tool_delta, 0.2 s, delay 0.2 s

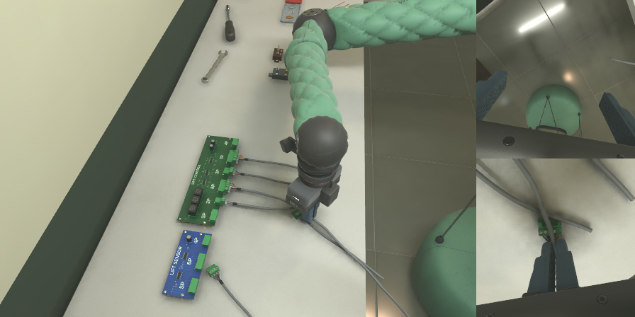R 129 706 501, 0 100 0, 69 -1 73, 4. L 381 539 187, 0 100 0, -56 0 83, 110. Camera 1532, -2 73 68, 100 2 0

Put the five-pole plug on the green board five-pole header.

R506502476501482495496 L500500500500500500500
